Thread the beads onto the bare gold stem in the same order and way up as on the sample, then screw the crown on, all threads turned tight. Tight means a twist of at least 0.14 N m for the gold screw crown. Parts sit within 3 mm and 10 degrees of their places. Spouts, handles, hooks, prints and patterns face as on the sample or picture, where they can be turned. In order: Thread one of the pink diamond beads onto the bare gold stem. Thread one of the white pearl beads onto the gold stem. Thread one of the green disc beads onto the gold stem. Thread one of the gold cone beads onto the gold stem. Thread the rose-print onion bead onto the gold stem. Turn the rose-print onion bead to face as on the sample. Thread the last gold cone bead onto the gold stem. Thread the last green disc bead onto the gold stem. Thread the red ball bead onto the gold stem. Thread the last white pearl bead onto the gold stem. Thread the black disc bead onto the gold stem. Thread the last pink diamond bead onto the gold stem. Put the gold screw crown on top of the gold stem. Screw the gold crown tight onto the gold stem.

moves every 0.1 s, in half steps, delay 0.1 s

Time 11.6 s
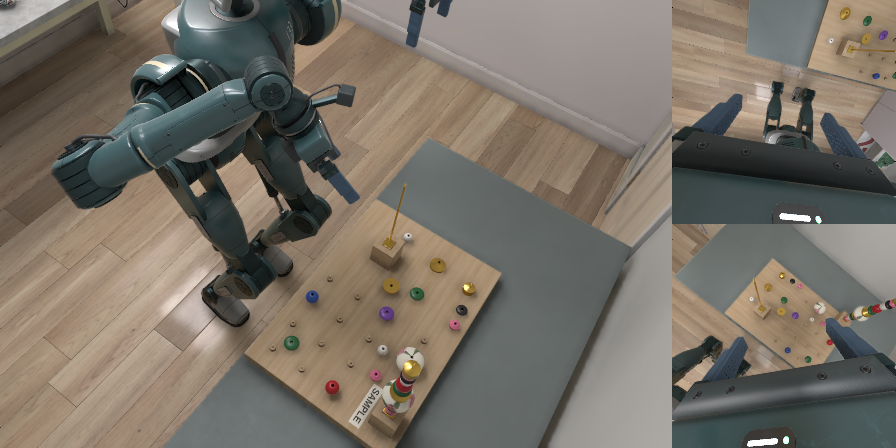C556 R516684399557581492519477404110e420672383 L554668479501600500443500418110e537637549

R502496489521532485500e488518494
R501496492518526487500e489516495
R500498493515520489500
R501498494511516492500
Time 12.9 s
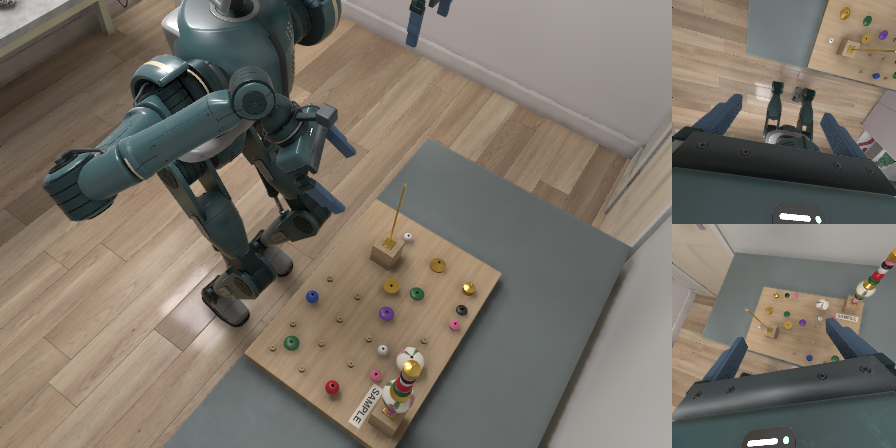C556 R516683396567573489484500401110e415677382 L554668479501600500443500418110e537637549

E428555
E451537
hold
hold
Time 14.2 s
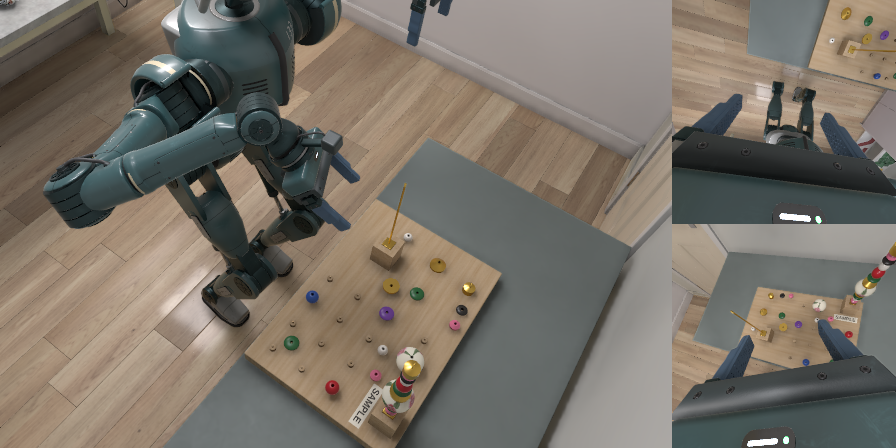C556 R520692389568573488483500402086e415681381 L555668480501600500443500418110e538638550

R524576444498504499460 L507500512
R524576444499504497460 L510500514
R524576444 L511500517
R524576444498502499500 L512500518
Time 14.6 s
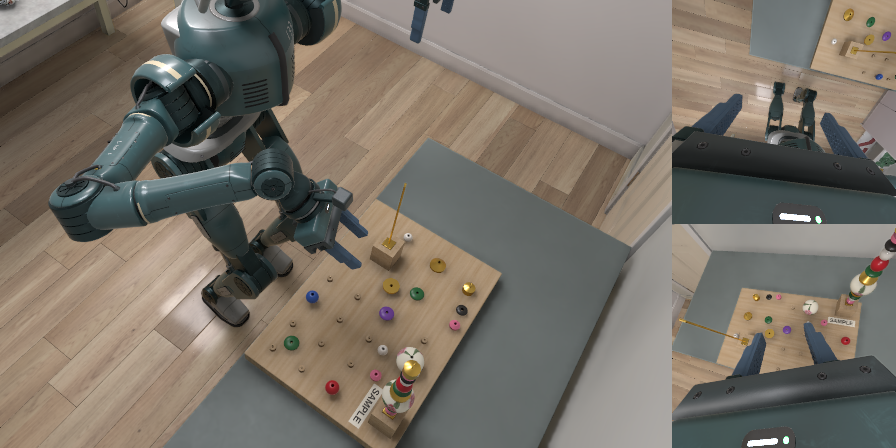C556 R525709376568572487480501402050e415687379 L557668483501600500443500418110e540639552

R524576444498504499500 L514500519
R524576444 L514500519
R524576444498504499500 L511500519
R524576444 L511500519
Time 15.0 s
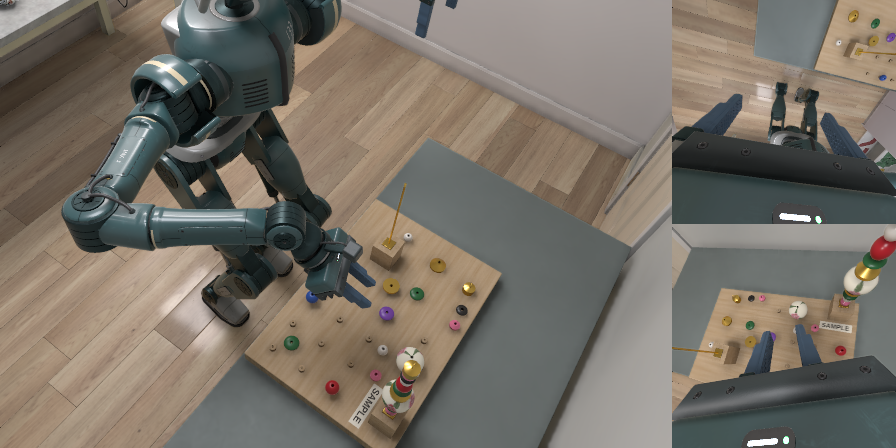C556 R531726364568572485478500402032e418692377 L560668487501600500443500418110e541640555

R524574444499504497500 L514500519
R524574444e532516495 L512500518
R523572446e537516495 L511500517
R518558457498504499500e531514496 L510500514e511510509
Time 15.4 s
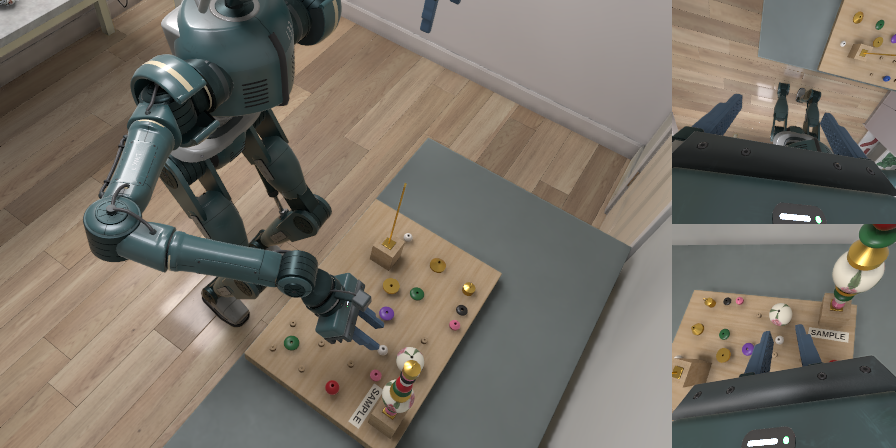C556 R537743351568571483476500403032e425696376 L562668491501600500443500418110e542641558

R514540471 L508500513e513512509
R507518486 L507500512e510508507
R502506494 L506500509
L504500505
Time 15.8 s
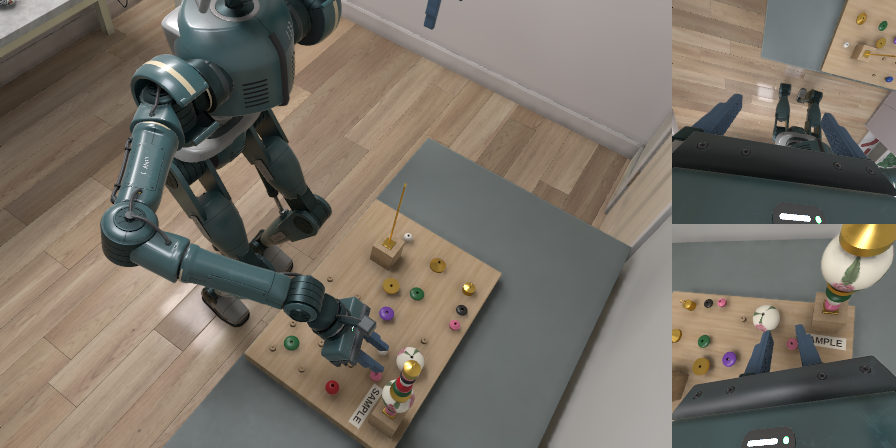C556 R539750346568571482475500403032e430699375 L564668494501600500443500418110e544643560

L502500504
hold
hold
hold
R501518498
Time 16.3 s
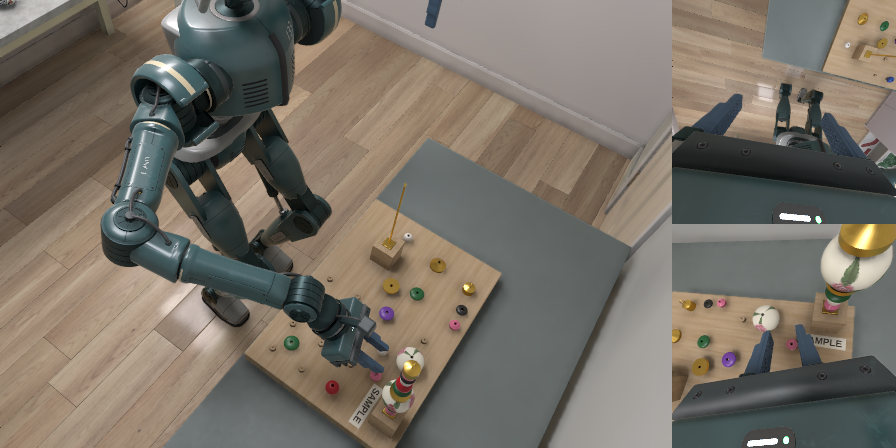C556 R539750346568571482474500403032e430699375 L564668494501600500443500418110e545644561

R501538498
R504550498
R505554496
R504554498
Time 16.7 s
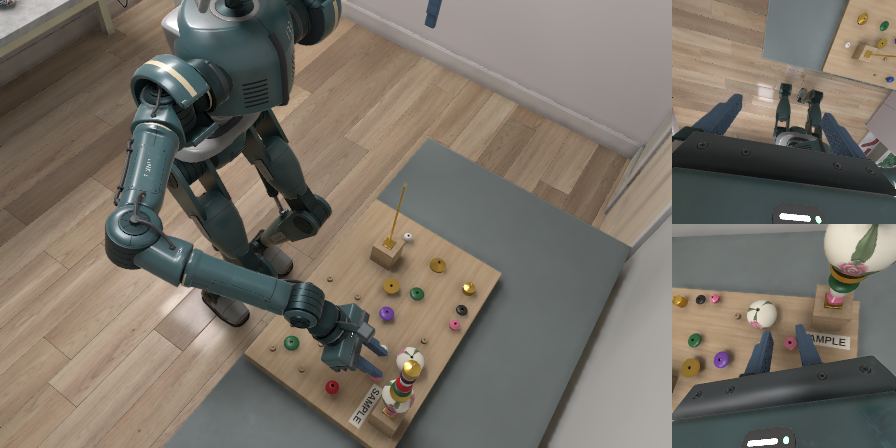C556 R540757345568571482474500403032e432701375 L564668494501600500443500418110e545644561

R502550497
R501536498
R501524498
R500512500
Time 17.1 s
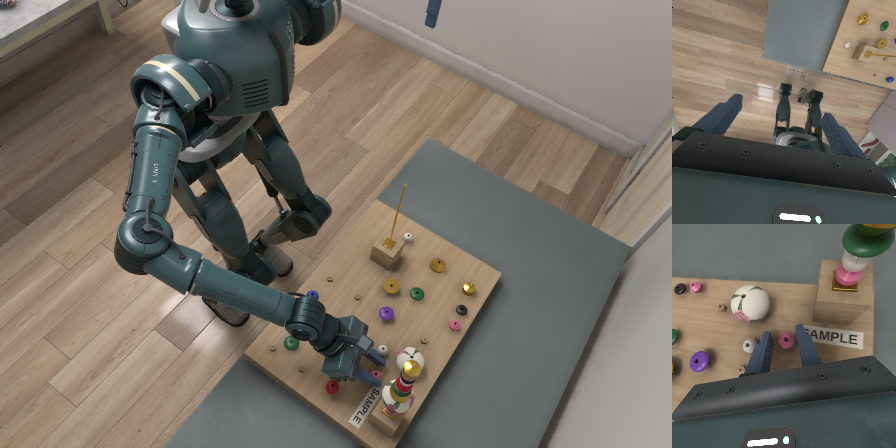C556 R540767345568571482475500403032e434705375 L564668494501600500443500418110e545644561

hold
hold
R500498500500500500497
hold
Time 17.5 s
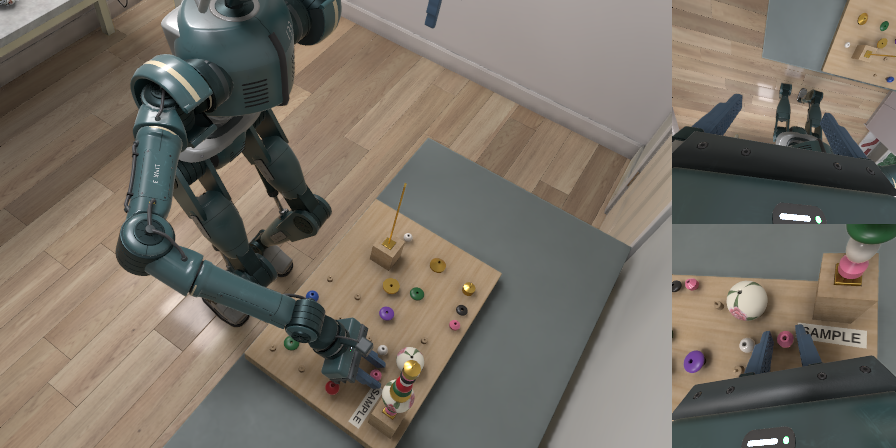C556 R540769345568571482475500403032e435706375 L564668494501600500443500418110e545644561

R500500500500500500497
hold
R500500500500500500497
hold
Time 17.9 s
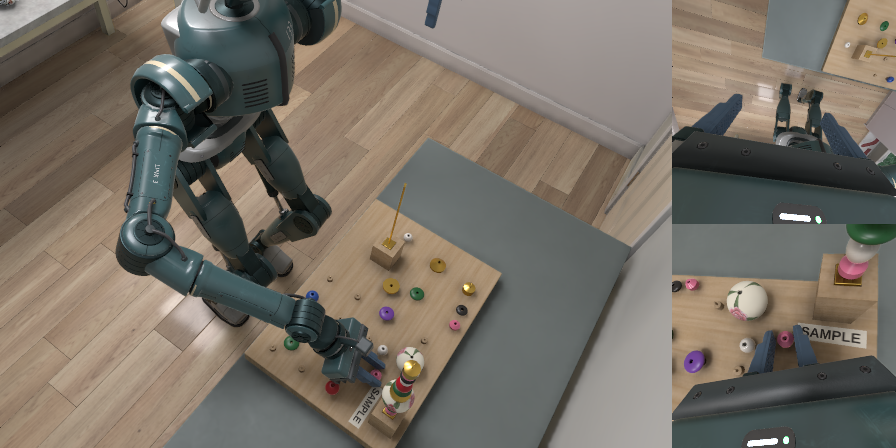C556 R540769345568571482475500403023e435706375 L564668494501600500443500418110e545644561

R500500500500500500497
hold
R500500500500500500497
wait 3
R500478500
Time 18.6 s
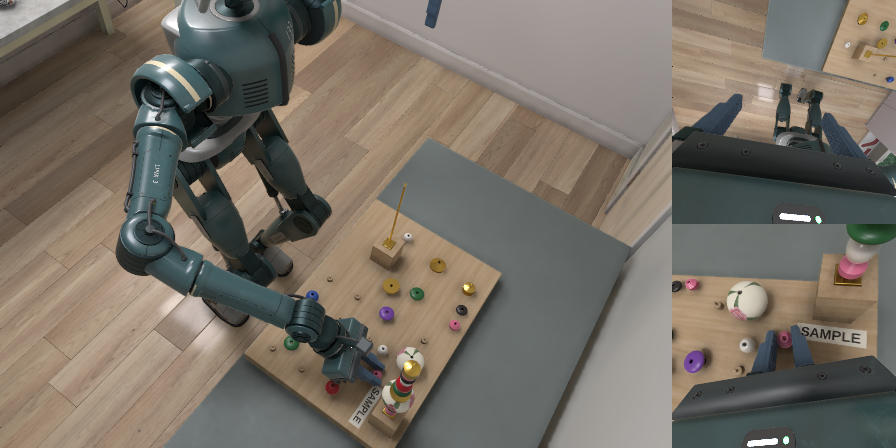C556 R540769345568571482475500403021e435706375 L564668494501600500443500418110e545644561

R499454504
R497436522
R495430544
R495428563e475462502
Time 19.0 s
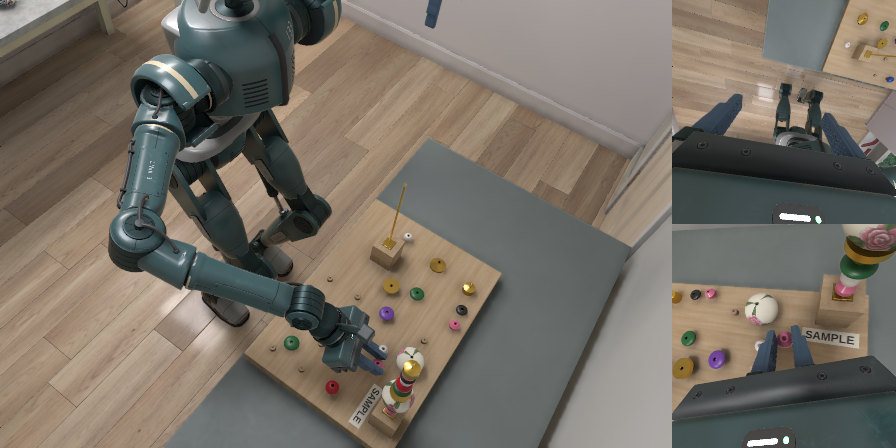C556 R540758348568571482475500403021e432703375 L564668494501600500443500418110e545644561

R494430572502500501500
R493432577
R492432578
R493432577
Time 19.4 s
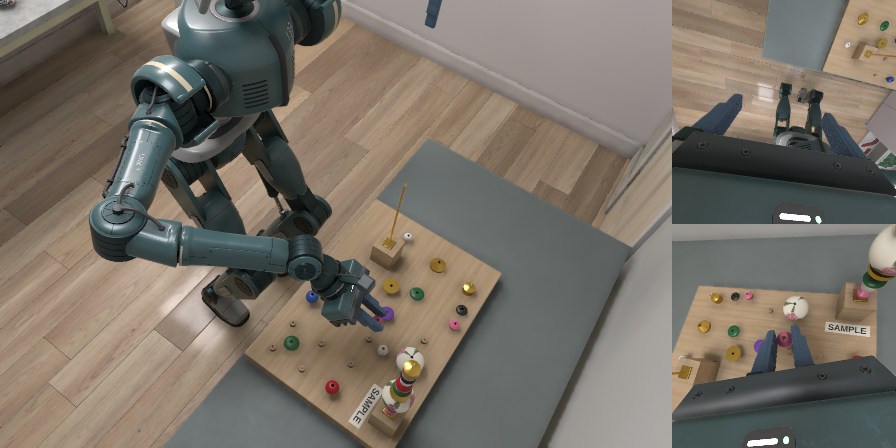C556 R538743364568571482474500403021e427696376 L564668494501600500443500418110e545644560

R493432577
R495432578
R495432578
R492432578e508464505
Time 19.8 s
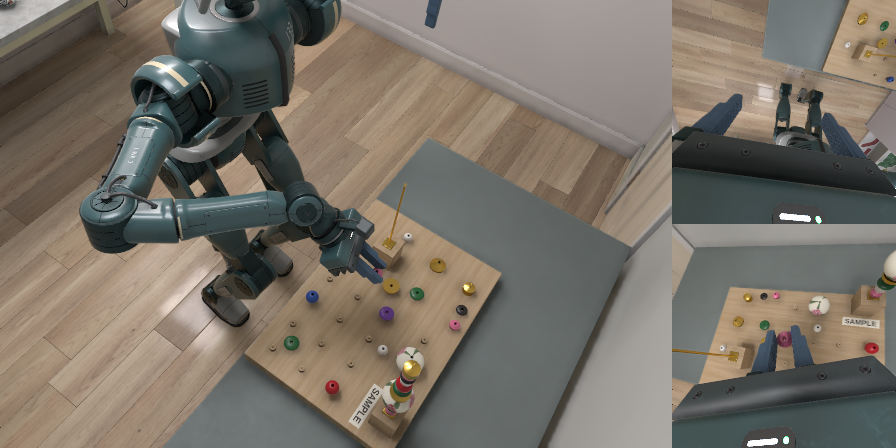C556 R536728381568571481474500403021e425691377 L564668494501600500443500418110e545644560

R494430579e514458507
R498432580e523458508
R504434579e533456512
R516436578e545452515
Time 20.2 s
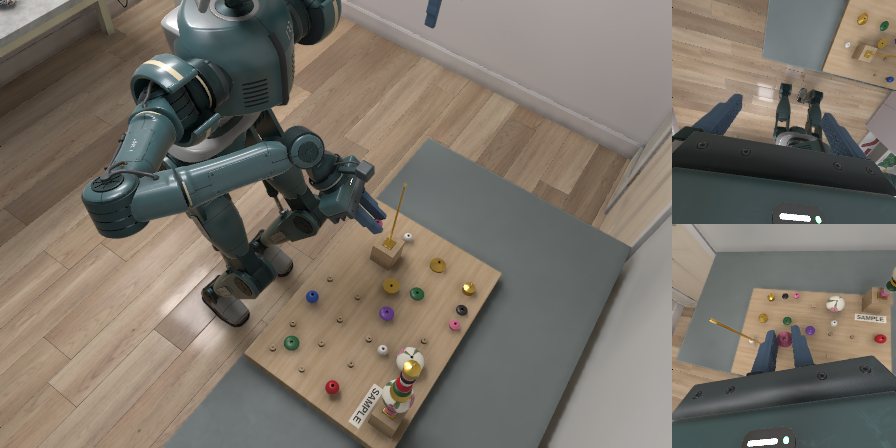C556 R535713399568571481474500403021e429682378 L564668494501600500443500418110e545644561

R526442574e556450520
R533456560e553458521
R533472541
R522488521
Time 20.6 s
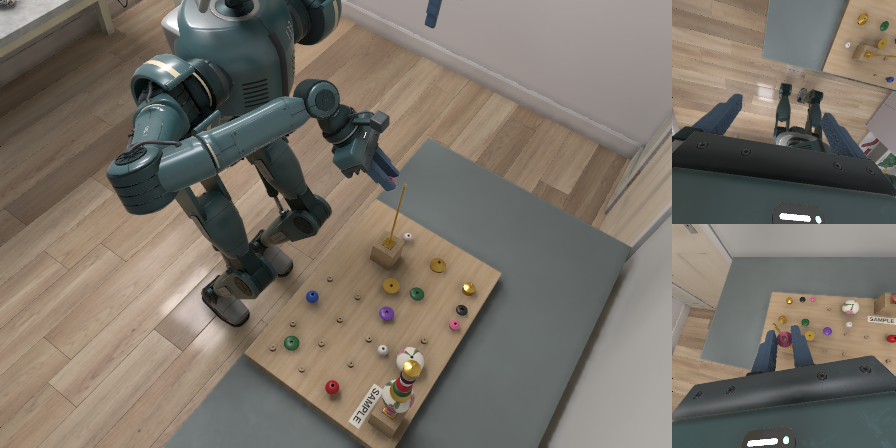C556 R541701413568571481474499403021e440672382 L564668494501600500443500418110e545644561

hold
hold
R501500498
hold
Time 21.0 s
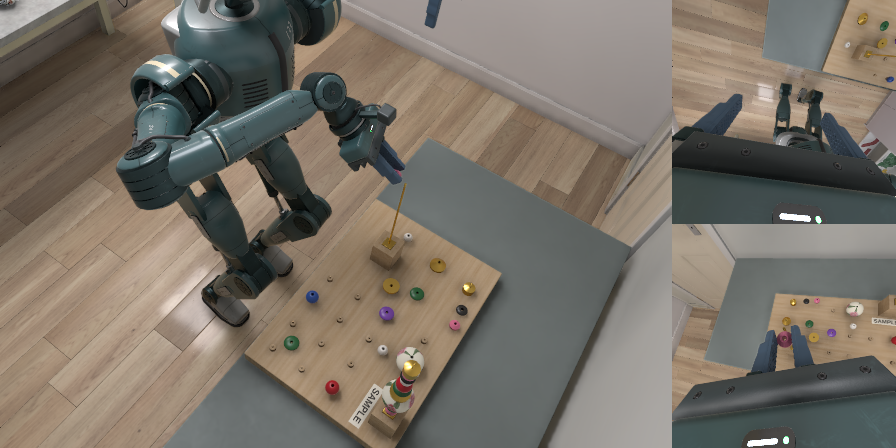C556 R543701415568571482474500403021e443670384 L564668494501600500443500418110e545644561

R500500500
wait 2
R517502497
R530504494
R528510494
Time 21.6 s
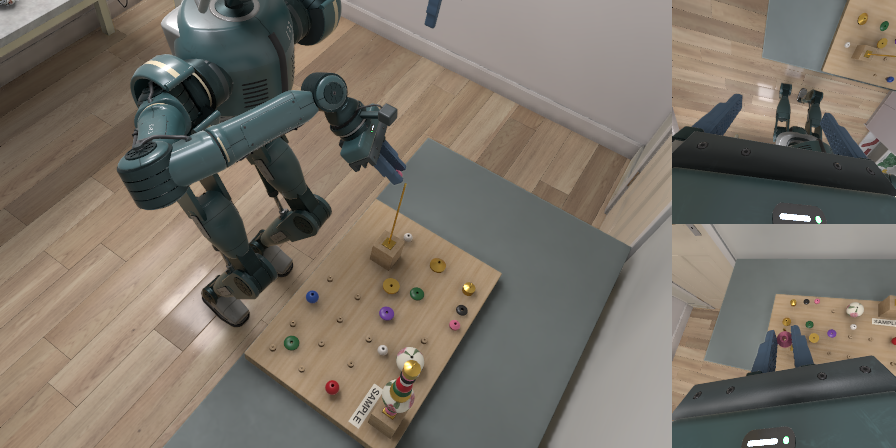C556 R544700414568571482474500403021e444670384 L564668494501600500443500418110e545644561

R514512497
R504514498
R500520500 L500500500
R500534500
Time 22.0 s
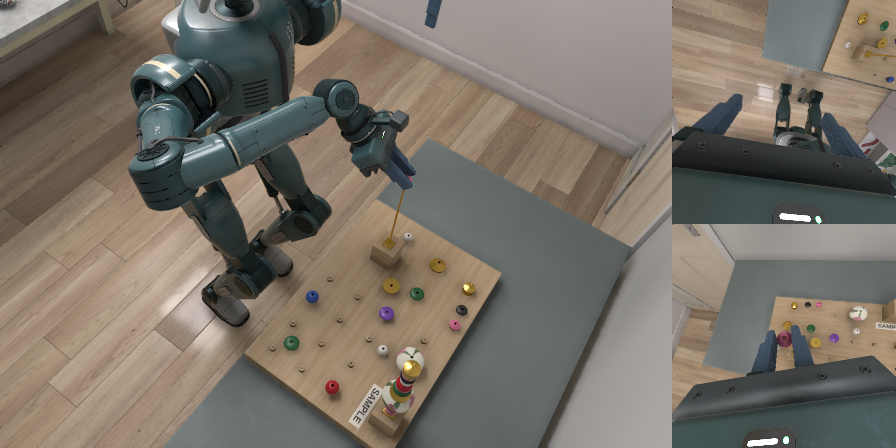C556 R548703414568571482474500403021e447671384 L564668494501600500443500418110e545644561

R500550500
R500572500e504524491
R500588500e507530490
R500592500e509536489
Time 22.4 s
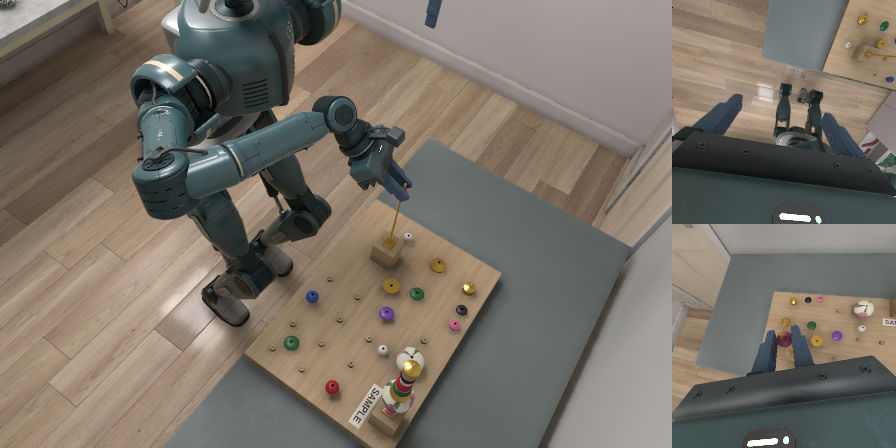C556 R548714414568571482474500403021e448675382 L565668494501600500443500418110e545644561

R500594500e512540489
R500594500e514542490
R500592500e513542492
R500588500
